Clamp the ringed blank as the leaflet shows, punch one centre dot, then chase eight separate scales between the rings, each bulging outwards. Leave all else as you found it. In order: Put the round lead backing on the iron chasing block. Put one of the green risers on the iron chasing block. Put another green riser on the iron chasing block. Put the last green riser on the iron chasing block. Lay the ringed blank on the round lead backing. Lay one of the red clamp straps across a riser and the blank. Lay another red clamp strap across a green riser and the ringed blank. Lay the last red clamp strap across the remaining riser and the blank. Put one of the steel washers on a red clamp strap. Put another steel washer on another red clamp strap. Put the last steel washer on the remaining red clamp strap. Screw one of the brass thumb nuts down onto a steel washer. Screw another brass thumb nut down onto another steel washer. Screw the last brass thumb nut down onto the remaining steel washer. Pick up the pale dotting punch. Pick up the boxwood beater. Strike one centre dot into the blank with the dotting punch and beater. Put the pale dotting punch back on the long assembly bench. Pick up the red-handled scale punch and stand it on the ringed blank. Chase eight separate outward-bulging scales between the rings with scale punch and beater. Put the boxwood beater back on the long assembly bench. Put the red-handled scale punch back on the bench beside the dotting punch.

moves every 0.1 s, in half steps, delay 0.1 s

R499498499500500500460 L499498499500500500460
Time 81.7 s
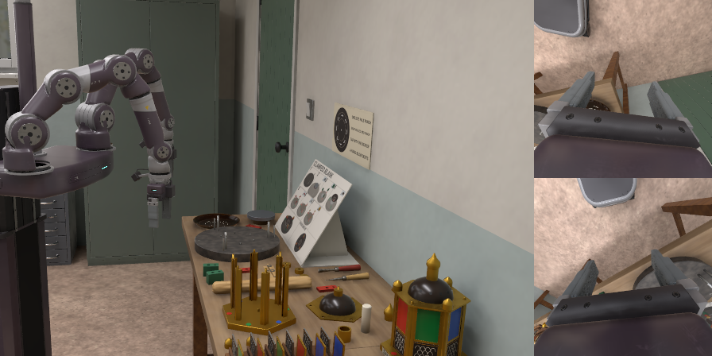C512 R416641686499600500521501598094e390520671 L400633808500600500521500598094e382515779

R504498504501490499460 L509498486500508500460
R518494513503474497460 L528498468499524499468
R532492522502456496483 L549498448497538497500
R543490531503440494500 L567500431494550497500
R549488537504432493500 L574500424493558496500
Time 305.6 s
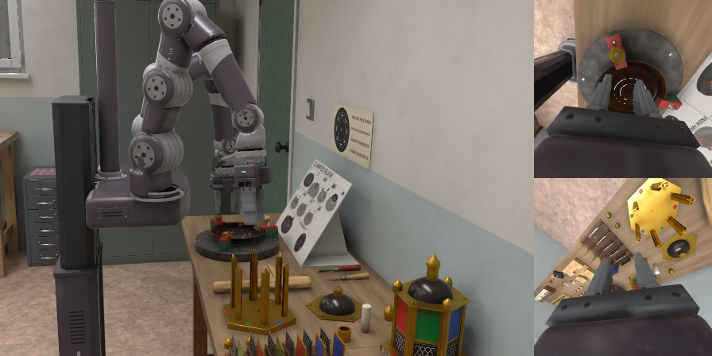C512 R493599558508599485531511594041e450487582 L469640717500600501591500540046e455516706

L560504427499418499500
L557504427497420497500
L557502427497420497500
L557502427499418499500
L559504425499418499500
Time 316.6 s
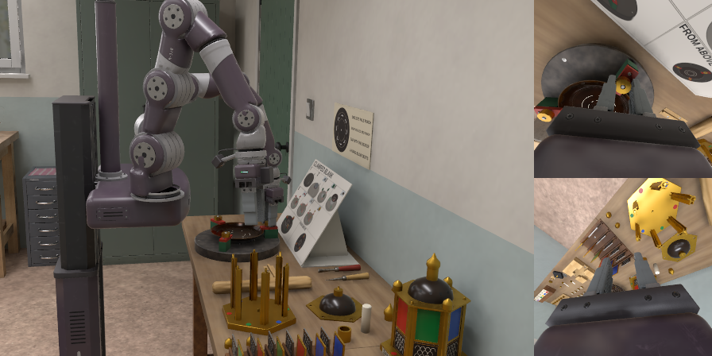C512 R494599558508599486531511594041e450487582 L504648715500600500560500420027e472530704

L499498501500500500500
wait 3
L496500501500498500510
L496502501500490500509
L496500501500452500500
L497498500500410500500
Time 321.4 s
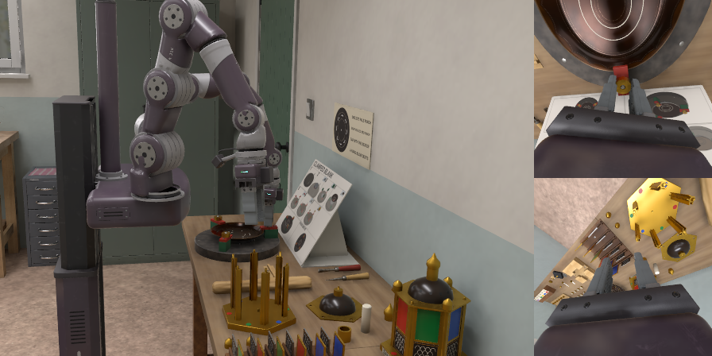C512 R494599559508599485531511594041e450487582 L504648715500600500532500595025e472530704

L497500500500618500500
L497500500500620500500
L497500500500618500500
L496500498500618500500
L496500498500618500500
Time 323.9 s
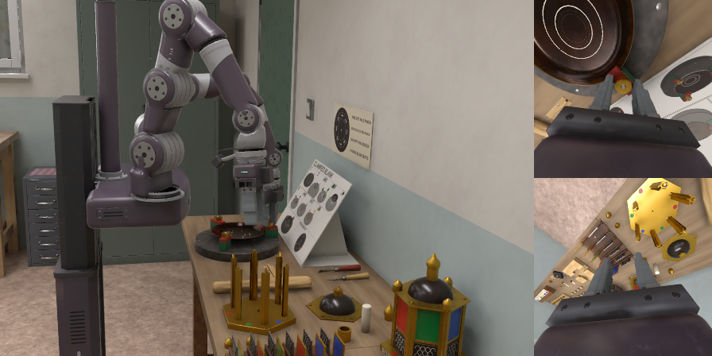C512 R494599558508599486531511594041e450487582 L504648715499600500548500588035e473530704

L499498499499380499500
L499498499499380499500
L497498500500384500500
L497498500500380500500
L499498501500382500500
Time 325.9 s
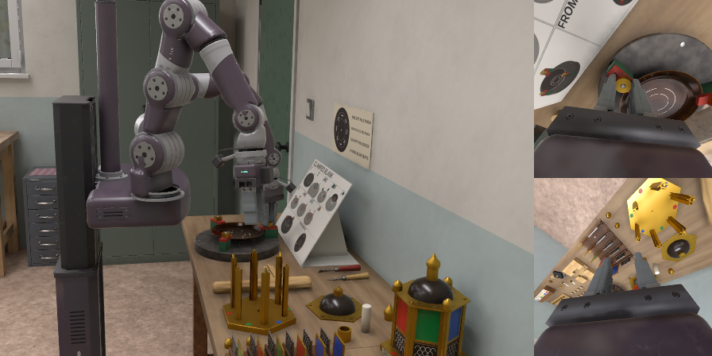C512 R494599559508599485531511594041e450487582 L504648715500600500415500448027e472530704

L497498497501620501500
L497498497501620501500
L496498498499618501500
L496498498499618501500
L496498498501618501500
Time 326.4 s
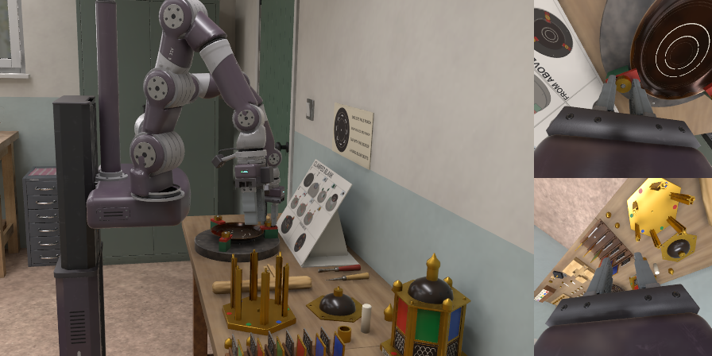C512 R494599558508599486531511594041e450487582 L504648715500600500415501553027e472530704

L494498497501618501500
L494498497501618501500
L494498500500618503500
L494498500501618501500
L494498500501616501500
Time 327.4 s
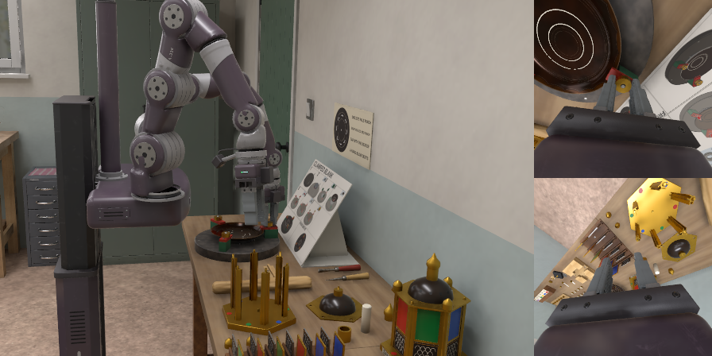C512 R494599558508599486531511594041e450487582 L504648714500600500593500537027e473530704

L496498501501618501500
L496498501500618500500
L496498501500618500500
L497498503501608501500
L499498501501568501500
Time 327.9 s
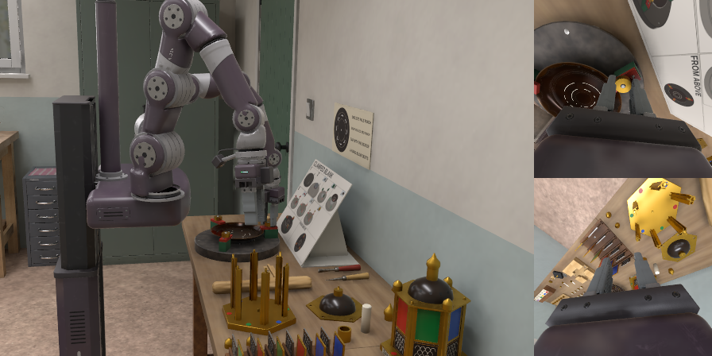C512 R494599558508599486531511594041e450487582 L504648714500600500575500434027e473530704

L499498501500526500500
hold
hold
L499498501500498500510
L499498501500488500509
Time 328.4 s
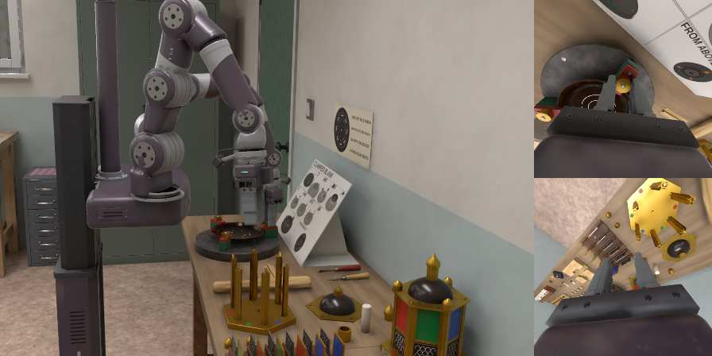C512 R494599558508599486531511594041e450487582 L504648714500600500560500420027e473530704

L499498501500450500500
L497500500500408500500
L497498500501388499500
L497498500501382499500
L499498499500384500500
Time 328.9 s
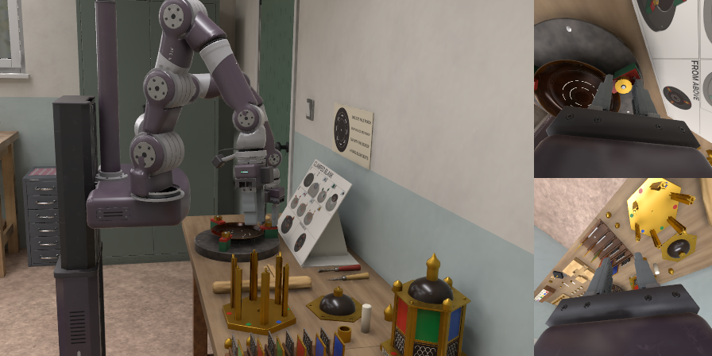C512 R494599558508599486531511594041e450487582 L504648715500600501597500476036e473529704

L499498499500382500500
L497498500500382500500
L497498500499382499500
L497498500499380499500
L497498500500382500500
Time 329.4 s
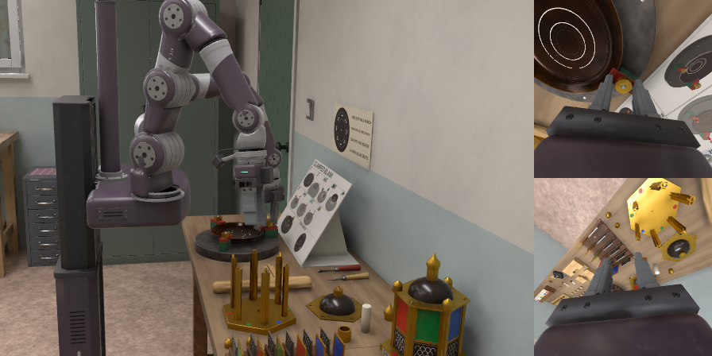C512 R494599558508599486531511594041e450487582 L503648715500600500565500576036e473530704

L497498500500384500500
L500498500500382500500
L500500500500382500500
L499500499500382500500
L497498500500382497500
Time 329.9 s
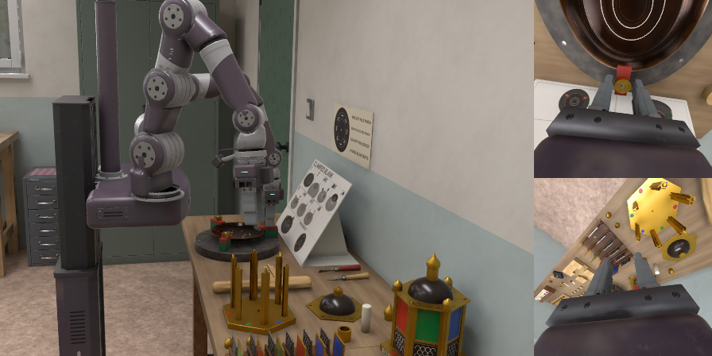C512 R494599558508599486531511594041e450487582 L504648714499600500462500592036e473530704

L497496500500382497500
L497498500500384500500
L497498500500382500500
L500498500499382499500
L500498500499382499500
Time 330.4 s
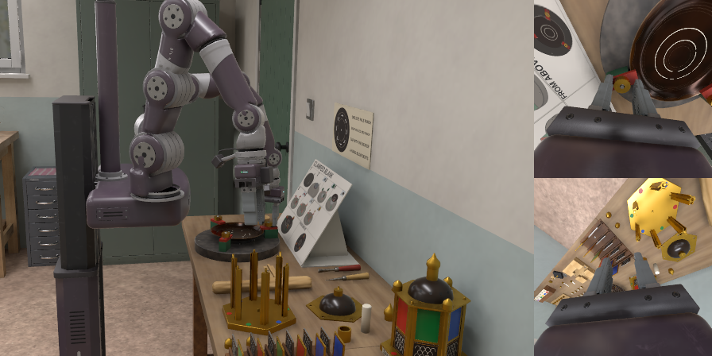C512 R494599558508599486531511594041e450487582 L503648714500600500400500508036e472529704

L497500500500382500500
L497498500500382500500
L499498499501382499500
L500498500501388499464
L497498500500432500500
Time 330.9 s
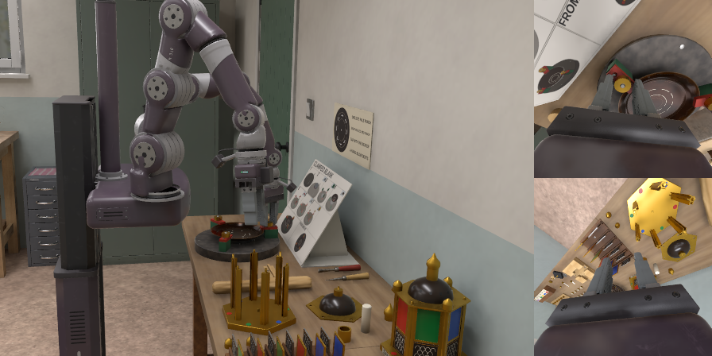C512 R494599558508599486531511594041e450487582 L504648714500600500439500421036e472529704

L497498500500486500500
L497498500500546500500
L497498500500592500500
L497498500500612500500
L497498500500618500500
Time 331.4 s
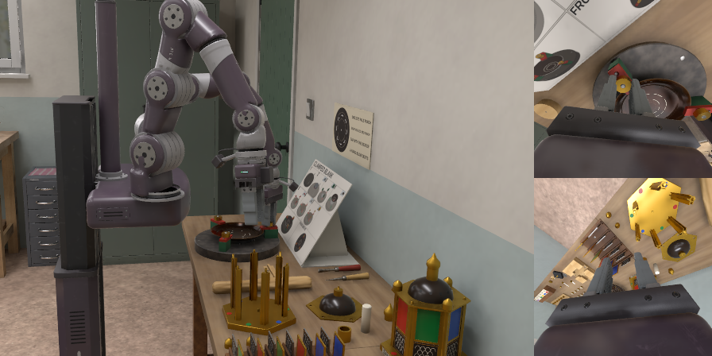C512 R494599558508599486531511594041e450487582 L504648715500600500427500431025e472529704

L497498500500618500500
L496498498500620500500
L496498498501618501500
L496498498501618501500
L496498498500618503500
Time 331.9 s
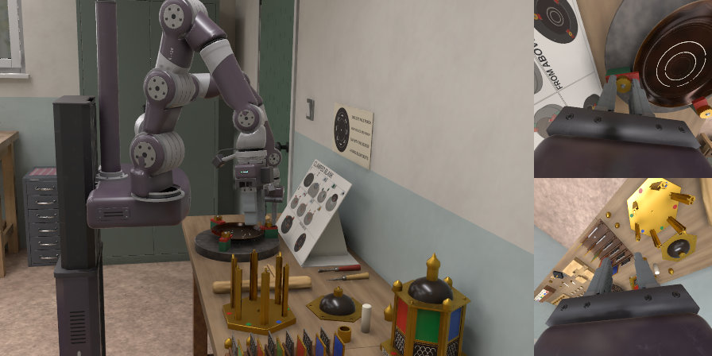C512 R494599558508599485531511594041e450487582 L504648715501600500406500533025e472529704

L496498498500620503500
L496498498500618503500
L496498498501618501500
L496498498501618501500
L496498498501618501500
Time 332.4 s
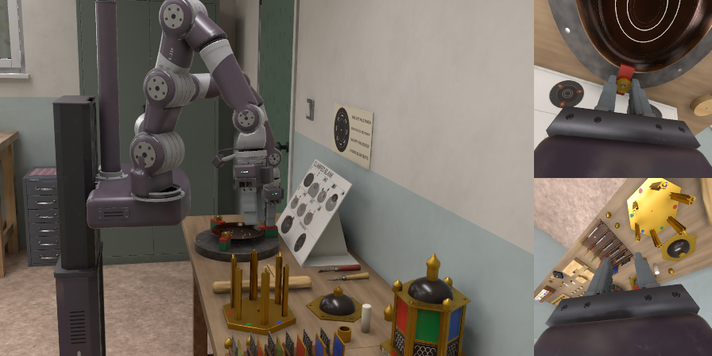C512 R494599558508599486531511594041e450487582 L504648715500600500487500599025e473529704

L494498500501620501500
L494498500501618501500
L496498501501616501500
L496498501501618501500
L496498501501618501500
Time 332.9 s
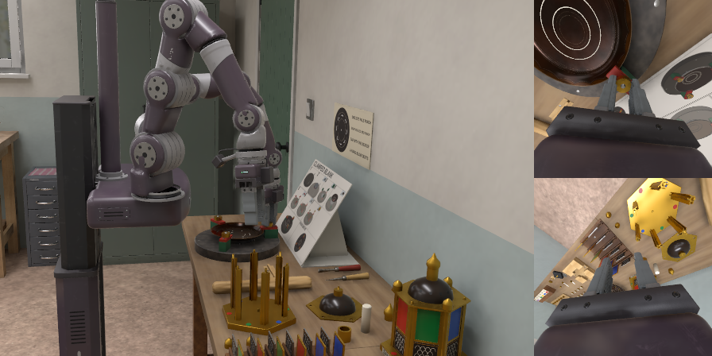C512 R494599558508599486531511594041e450487582 L504648714500600500576500565025e473529704

L497498500501618501500
L497498500501620501500
L497500500500616500500
L497498500500474500500
L497498500500428500500
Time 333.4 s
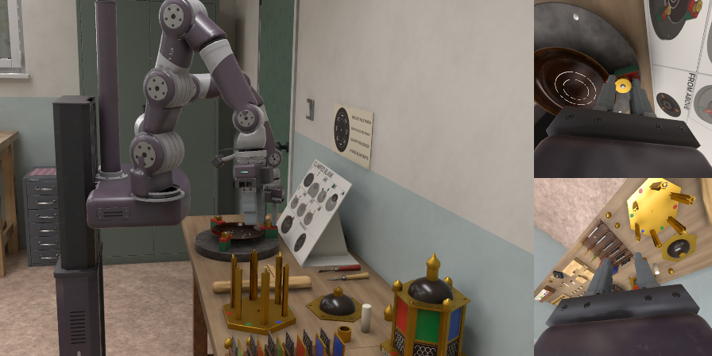C512 R494599558508599486531511594041e450487582 L504648714500600500594500465028e473530704

hold
hold
hold
L499498501500520500500
L499498501500540500500
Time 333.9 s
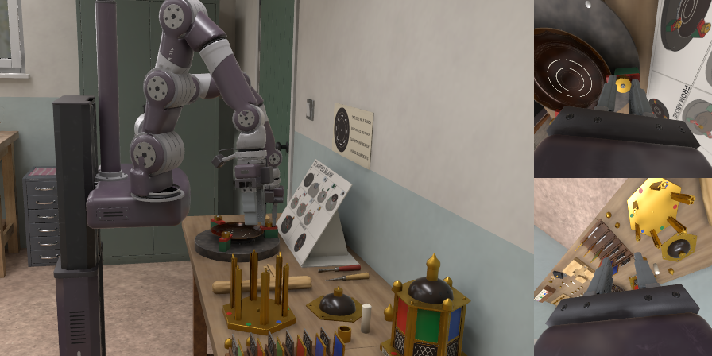C512 R494599558508599486531511594041e450487582 L504648714500600500600500494026e473530704

L497498500500558500500
L499498499500566500500
L499498499500556500500
L497498500500538500500
L499498501500520500500
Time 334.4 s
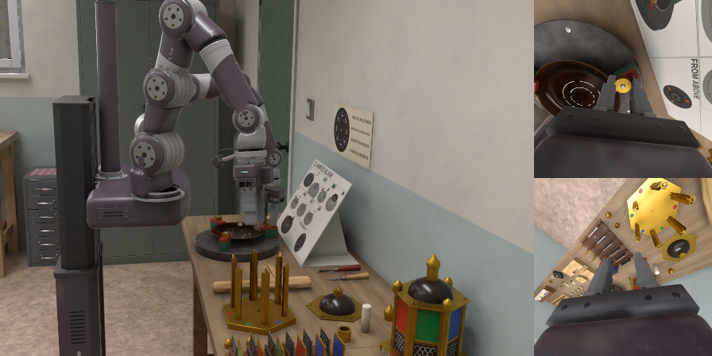C512 R494599558508599486531511594041e450487582 L504648714500600500586500448027e473530704

L499498501500508500513
hold
hold
hold
L499496499
L499480499
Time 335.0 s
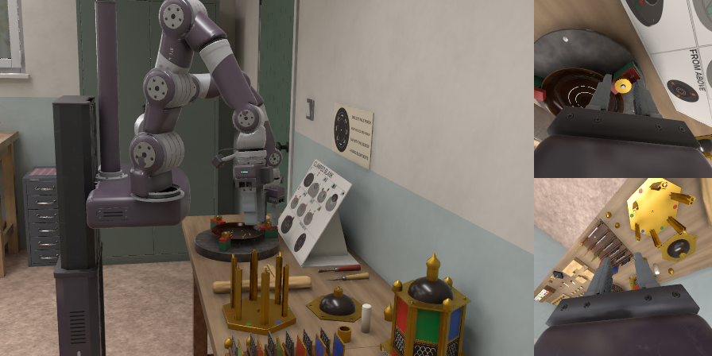C512 R494599558508599486531511594041e450487582 L504648715500600500582500443040e473529704

L497462500
L497456500
L497464500
L500478500
hold
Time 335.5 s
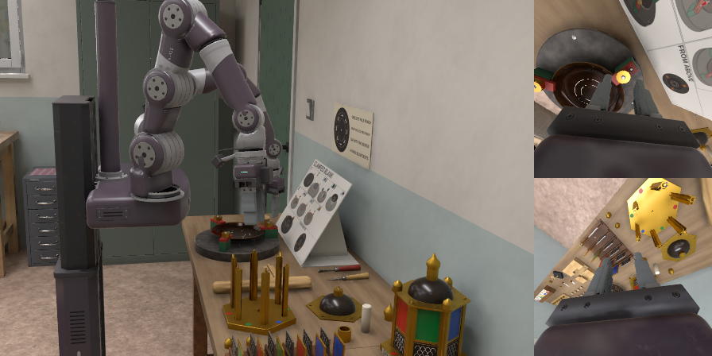C512 R493599558508599486531511594041e450487582 L504639714500600500582500443040e470523703

hold
hold
hold
hold
hold
L496498498
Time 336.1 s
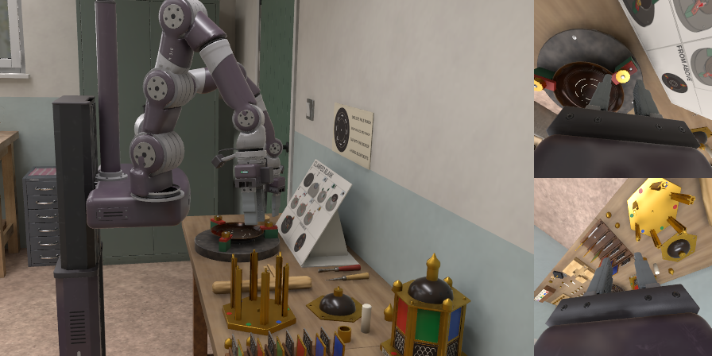C512 R493599558508599486531511594041e450487582 L504639714500600500582500443040e470523703

hold
hold
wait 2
R506500497499500499500
R520502495496498496500
R537504492492496494500
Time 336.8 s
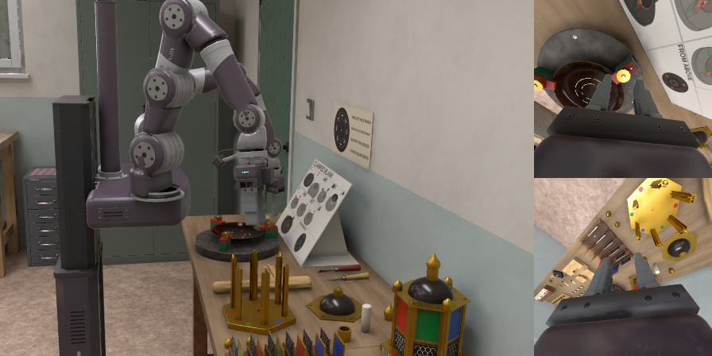C512 R496600558509598484531512594041e452487582 L503639714500600500582500443040e469523703

R554506493490494490500
R569510498490492487500
R586514507492488483500
R601520523493486479500
R611526544499482476500
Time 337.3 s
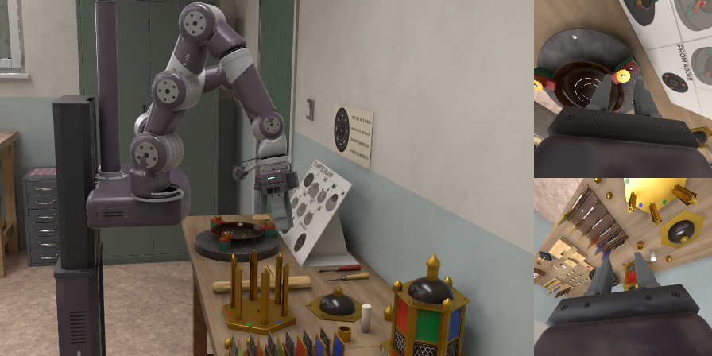C512 R516604559523595478525517595041e465492581 L503639714500600500582500443040e469523703

R616532570508478476500
R613540596515476478500
R600550623522472482500
R577560648529470489500
R549570665533468499500e570564544
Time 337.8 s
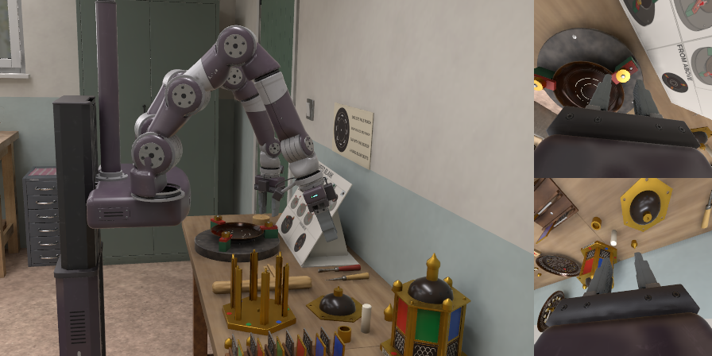C512 R542615582539592495507503600041e480501586 L504639714500600500582500443040e469523702

R515580670534466512500
R476588663530468523500
R445594648523470533500
R420594625513472540500
R406590595503476544500
